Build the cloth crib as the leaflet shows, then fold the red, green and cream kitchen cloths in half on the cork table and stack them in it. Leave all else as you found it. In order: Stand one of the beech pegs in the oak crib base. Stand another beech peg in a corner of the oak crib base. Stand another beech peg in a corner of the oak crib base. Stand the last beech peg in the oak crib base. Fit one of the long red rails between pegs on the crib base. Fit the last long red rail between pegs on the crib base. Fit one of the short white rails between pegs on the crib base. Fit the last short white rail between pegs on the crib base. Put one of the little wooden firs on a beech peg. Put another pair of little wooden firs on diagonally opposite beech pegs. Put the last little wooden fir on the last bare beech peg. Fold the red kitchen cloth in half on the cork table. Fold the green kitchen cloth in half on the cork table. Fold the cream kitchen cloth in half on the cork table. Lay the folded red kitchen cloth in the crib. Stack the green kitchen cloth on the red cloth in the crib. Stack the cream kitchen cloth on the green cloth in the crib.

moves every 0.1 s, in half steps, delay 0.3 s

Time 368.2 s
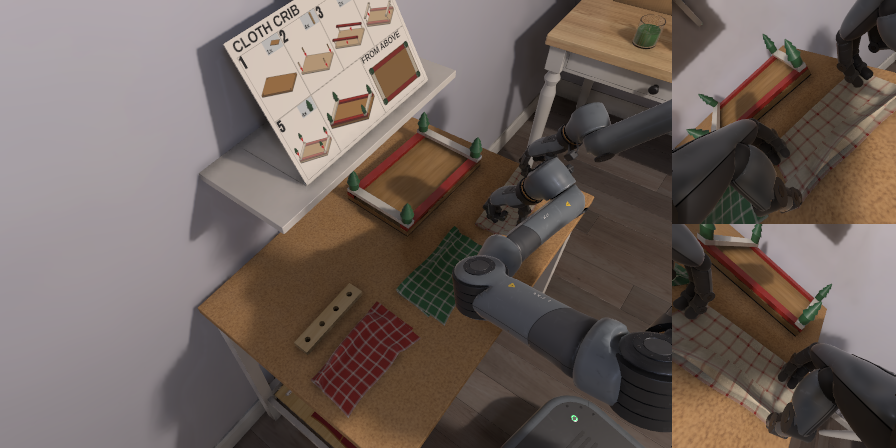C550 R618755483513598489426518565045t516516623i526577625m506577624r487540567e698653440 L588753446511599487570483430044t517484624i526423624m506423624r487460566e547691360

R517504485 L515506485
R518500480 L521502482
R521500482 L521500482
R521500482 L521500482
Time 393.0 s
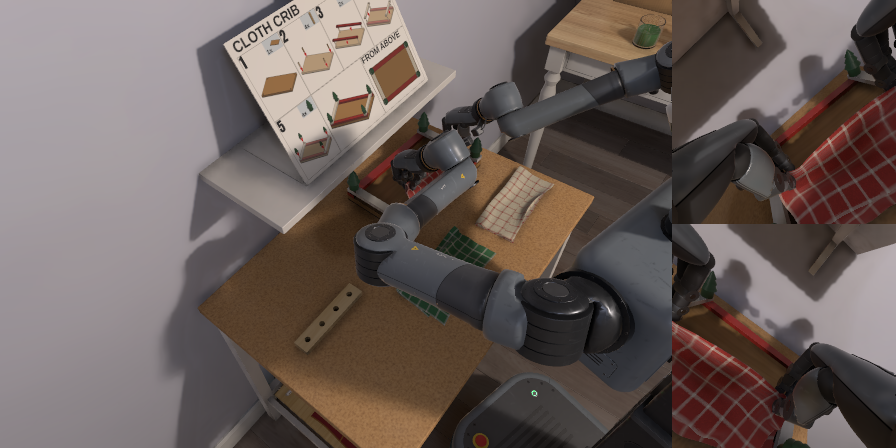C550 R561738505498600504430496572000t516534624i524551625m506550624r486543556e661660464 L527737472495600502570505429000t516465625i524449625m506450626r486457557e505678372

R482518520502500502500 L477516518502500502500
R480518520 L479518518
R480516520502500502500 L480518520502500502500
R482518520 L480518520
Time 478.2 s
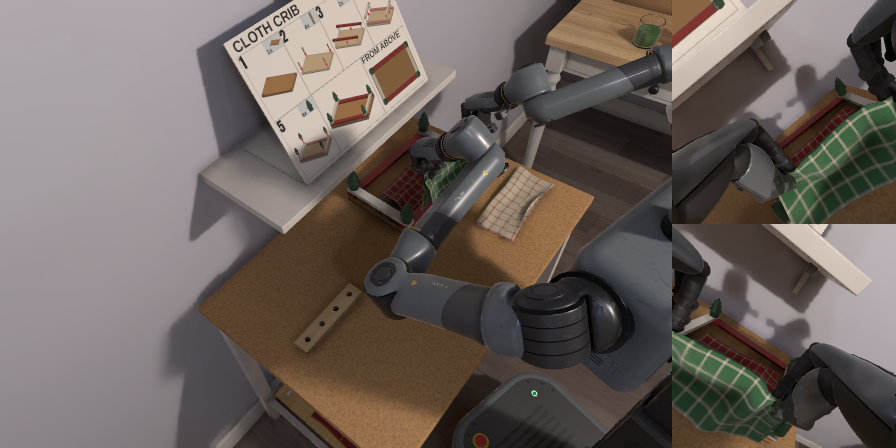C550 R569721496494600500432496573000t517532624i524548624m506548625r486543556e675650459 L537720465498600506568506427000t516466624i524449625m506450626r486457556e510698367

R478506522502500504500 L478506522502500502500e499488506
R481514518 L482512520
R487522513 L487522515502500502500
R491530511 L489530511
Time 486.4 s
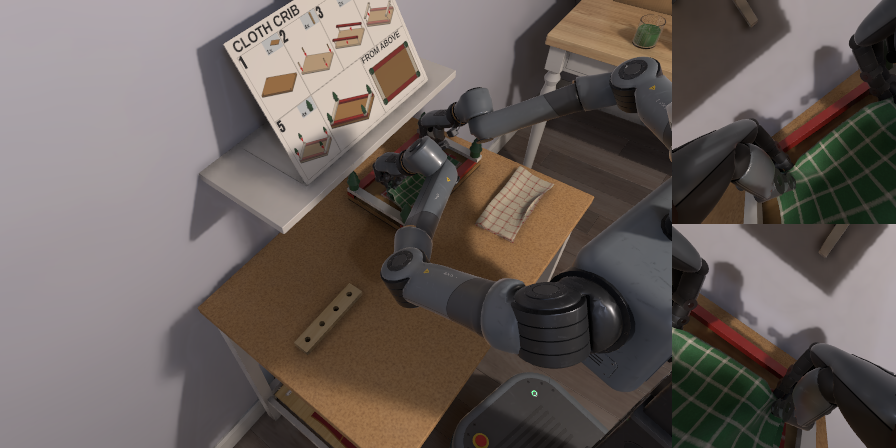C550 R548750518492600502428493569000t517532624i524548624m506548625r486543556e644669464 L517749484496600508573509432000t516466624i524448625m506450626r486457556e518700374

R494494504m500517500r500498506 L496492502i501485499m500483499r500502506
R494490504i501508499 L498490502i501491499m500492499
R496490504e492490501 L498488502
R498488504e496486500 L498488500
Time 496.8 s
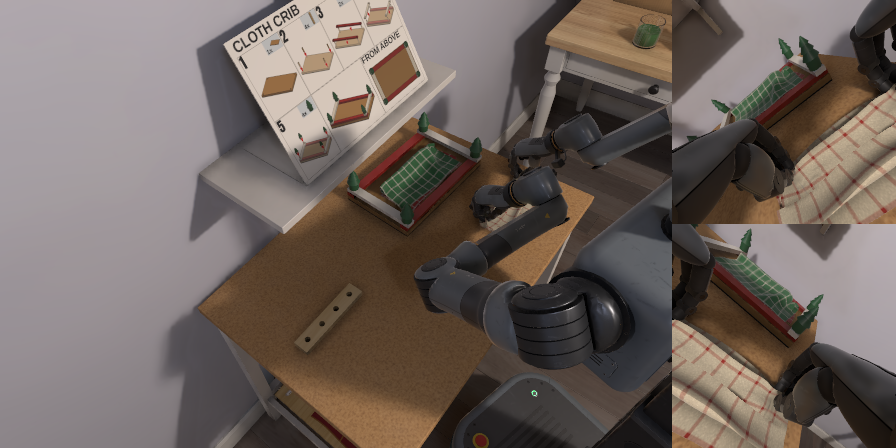C550 R609759492501600500424500565000t517540622i524556624m506555623r486542557e695658449 L578758456498600499576501435000t517458621i524445624m506445623r486458557e534711376

R500492500m500497499 L500492500i500503499
R500492500 L500492500t501494498i500503499
R500492498 L500492500
R500492498 L500492500e497494506
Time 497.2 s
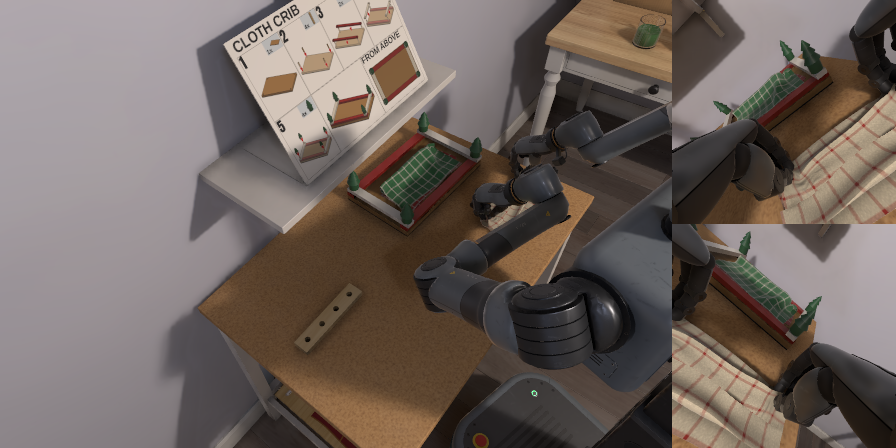C550 R609757492501600500424500565000t517540622i524556624m506554623r486542557e695657448 L578756456498600499576501435000t517457621i524447624m506446623r486458557e533711376

R500492498 L502492500i500503499m500504498
R498492500 L502492500
R498494500 L500494500
R500496500 L500496500
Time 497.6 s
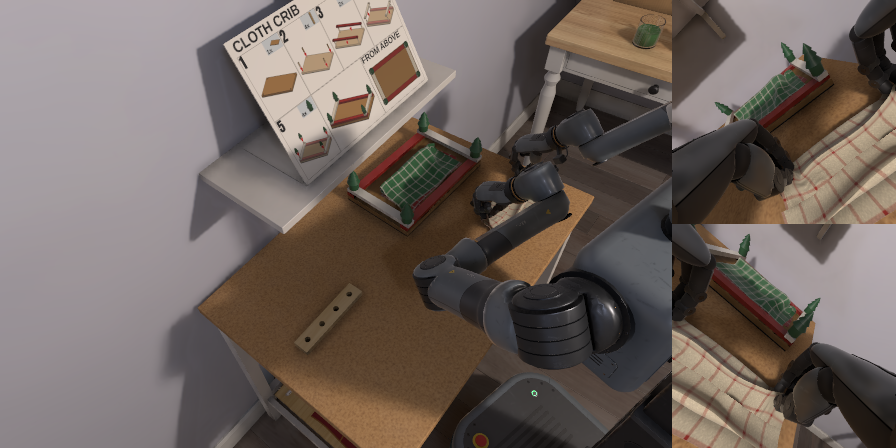C550 R609756492501600500424500565000t517540622i524556624m506554623r486542557e696656448 L578755456498600499576501435000t517457621i524447623m506446624r486458557e533710377

R500496500
L500498500
L500498500
hold
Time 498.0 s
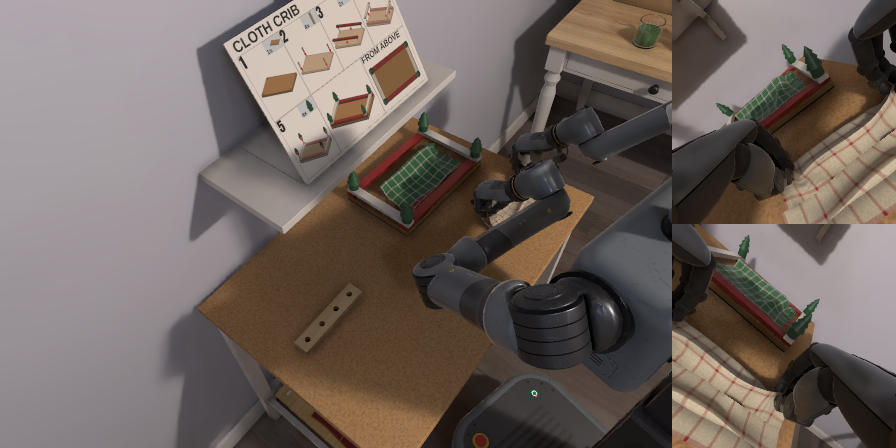C550 R609755492501600500424500565000t517540622i524556624m506554623r486542557e696656448 L578754457498600499576501435000t517457621i524447623m506446624r486458557e533710377

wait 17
R500496498 L500496500
R500492498 L500492500
R500488498 L500488498
R502484498 L502484498
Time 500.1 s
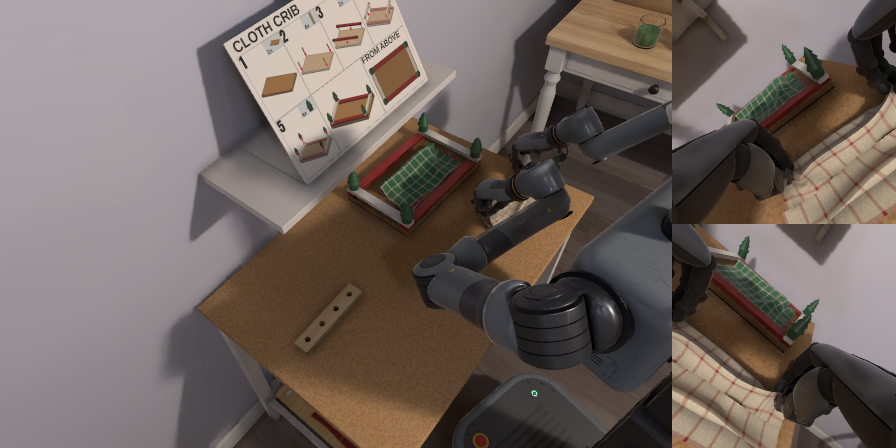C550 R609754492501600500424500565000t517540622i524556624m506554623r486542557e696655448 L578753457498600499576501435000t517457621i524447623m506446624r486458557e533710377

R502482500 L502482500
R500480500 L502480500
R500480498 L502480498
R500480498 L502480498
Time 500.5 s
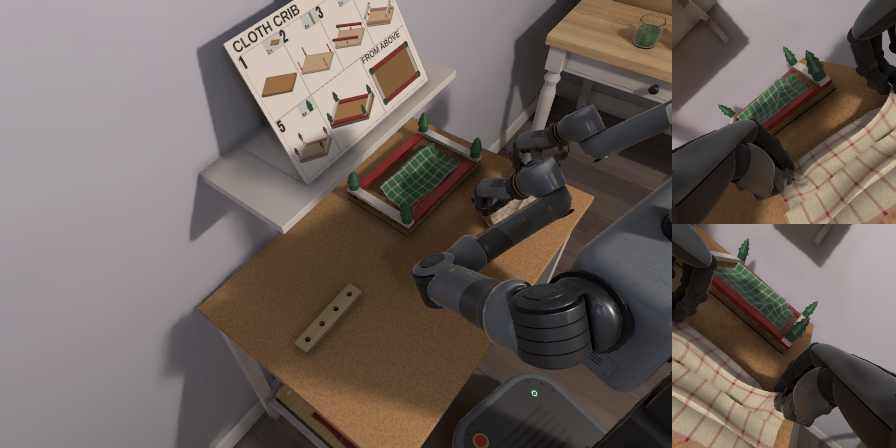C550 R609752491501600500424500565000t517540622i524556624m506554623r486542557e697654446 L578751456498600499576501435000t517457621i524447623m506446624r486458557e533709377

R500478498 L500478500e495486508
R502478498 L500478500t501493498e491480511
R502480498 L500480500e489478511
R500480498 L502480498e491480511
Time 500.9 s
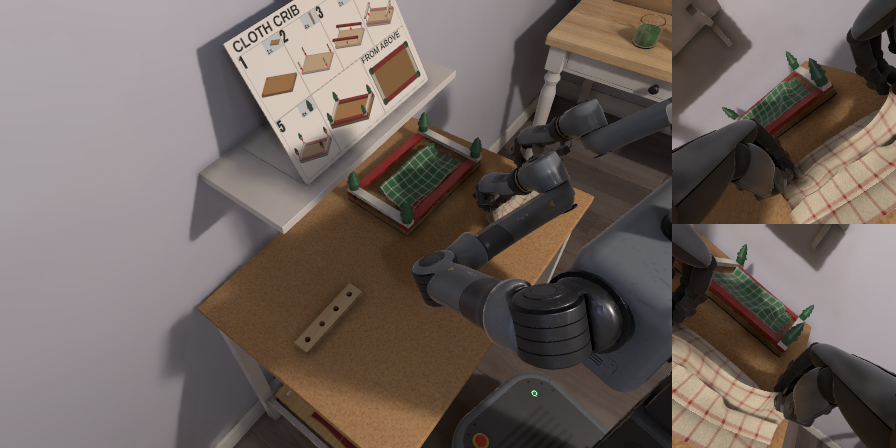C550 R609748491501600500424500565000t517540622i524556624m506554623r486542557e697652445 L579747456498600499576501435000t517457621i524447624m506446623r486458557e533709378

R500480498 L500478498e491480511
R500480498 L500480500i500504498e491480511
R500482498 L502484500m500505498e493480511
R500486498 L502486500e493480509
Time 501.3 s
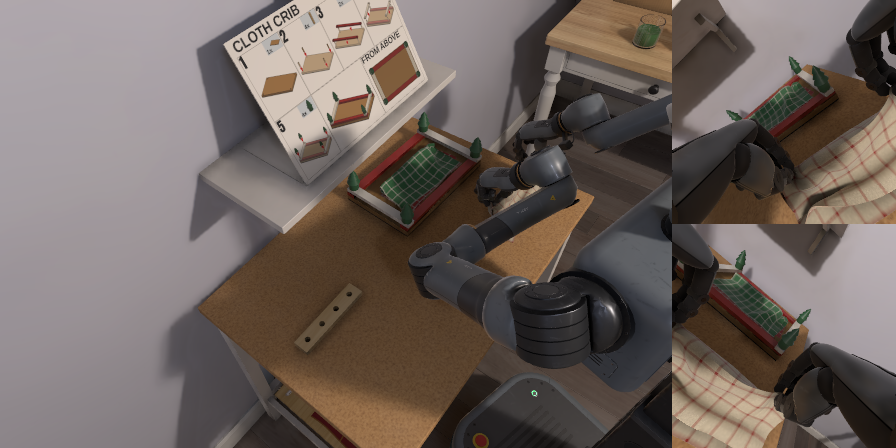C550 R609743491501600500424500565000t517540622i524556624m506554623r486542557e699650444 L579743456498600499576501435000t517457622i524447624m506446624r486458557e531705380

R500488500 L500490498i500504499e493482507
R500492500 L500492498e493482507
R500496500 L500496500e493484507
R500498500 L500496500e495484506
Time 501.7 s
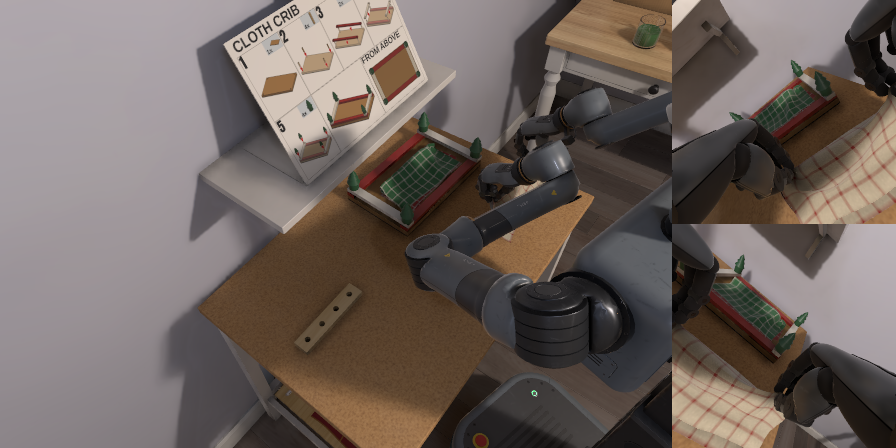C550 R609740491501600500424500565000t517540622i524556624m506554623r486542557e700648442 L579739456498600499576501435000t517457622i524447623m506446624r486458557e529700382

L500498500t501493497i500505498e495484506
Le495484506
hold
hold
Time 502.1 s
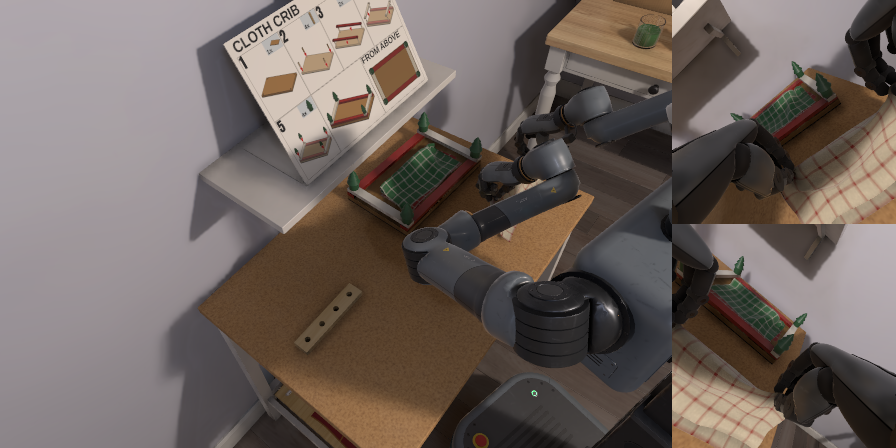C550 R609739491501600500424500565000t517540622i524556624m506554623r486542557e700648442 L579738456498600499576501435000t517457622i524447624m506446624r486458557e528697384

hold
hold
R500492498 L500492498e496490502
R502484496 L500486498e493478507
R502476496 L500476496e491470509
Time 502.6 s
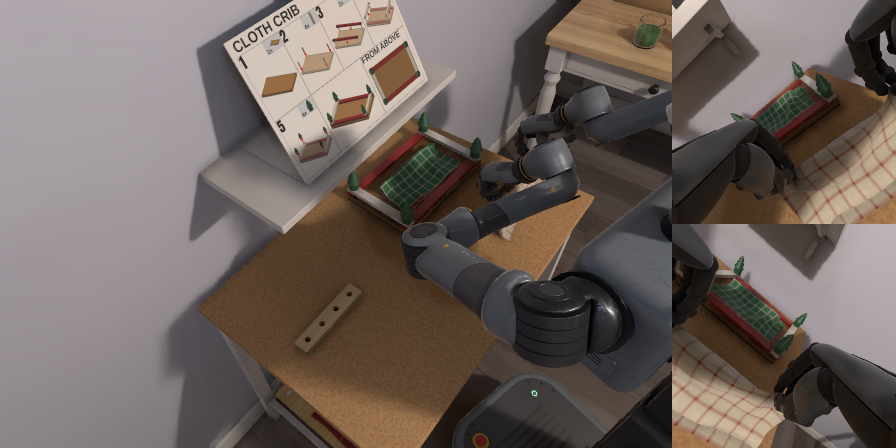C550 R609739491501600500424500565000t517540622i524556624m506554623r486542557e700648442 L579738456498600499576501435000t517457622i524447624m506446624r486458557e527695384

R500470496 L501470494e495476508
R499466494 L502464496e495480506
R501464494 L499464494e493474507
R497462494 L496462494e487458507
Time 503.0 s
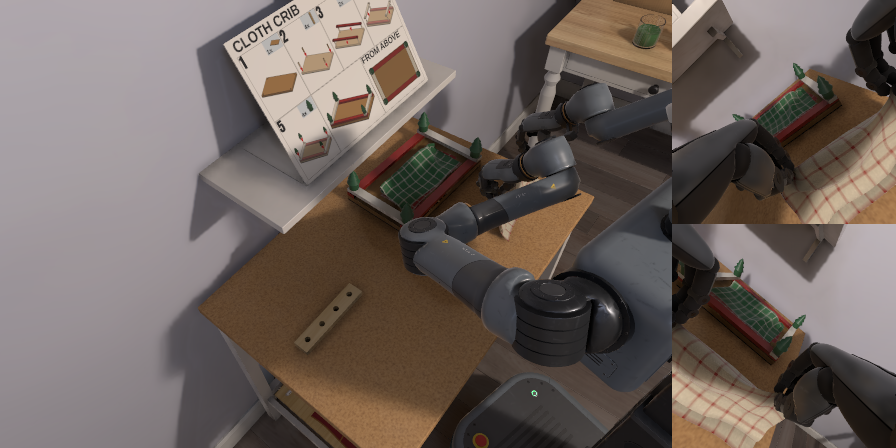C550 R610736490501600500424500565000t517540622i524556624m506554623r486542557e701647441 L579735455498600499576501435000t517457622i524447624m506446624r486458557e526691385

R491464493 L492464495e485452507
R483468493502502500500 L482470496500502502500e478450502
R477474492502502502500 L474474496502502502500e471450494
R471476492502502504500 L467476495502504502500e469448491
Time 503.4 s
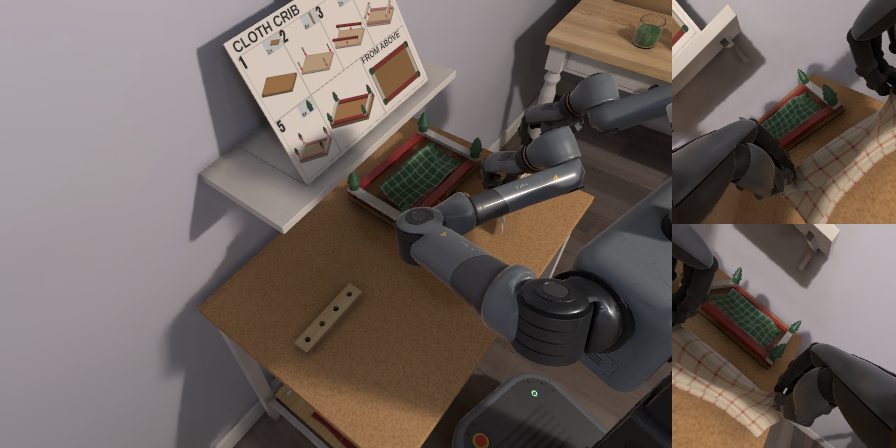C550 R609728489500600500424500565000t517540622i524556624m506554623r486542557e703644438 L579727454498600499576501435000t517457622i524447624m506446624r486458557e524685387

R471478492502504502500 L467478495502504502500e471462486
R469482493502504502500 L466480497502504504500
R467486495502504502500 L464484499
R465492495502502502500 L462492499500502502500
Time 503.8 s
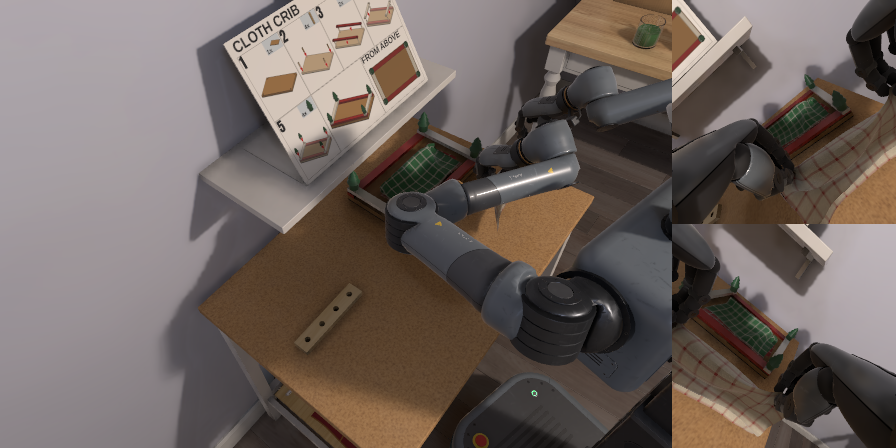C550 R605722488499600502425498566000t517540622i524556624m506554623r486542557e702644438 L574721454497600501575503434000t517457622i524447624m506446624r486458557e518674386

R464494497502502502500e474500524 L462496499500502502500
R462496497502502502500e474498524 L460496499502502502500
R462498499502502502500 L458498500502502502500
R462500497502502502500 L458498500502502502500
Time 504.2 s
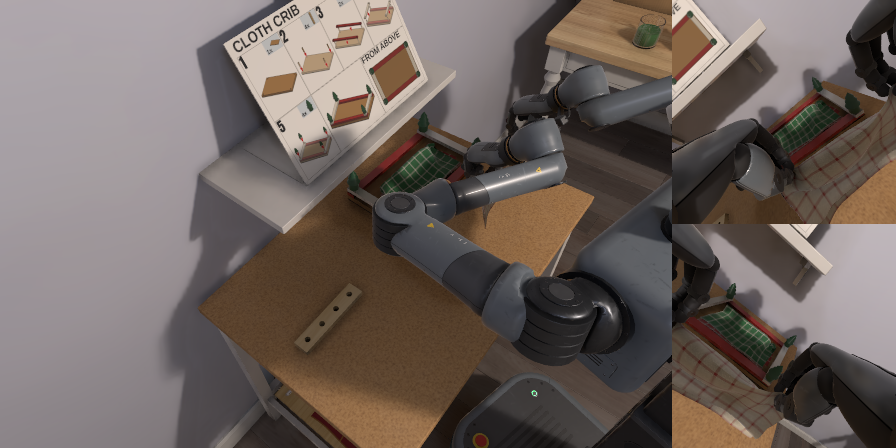C550 R598719486498600503427496568000t517540622i524556624m506554623r486542557e699645441 L567718453495600502573505432000t517457622i524447624m506446624r486458557e512671382

R462496497502502504500 L460496499502502502500
R464496497 L462498499502502502500
R464498497502502502500 L462498499502502502500
R468498497502502502500 L466498499
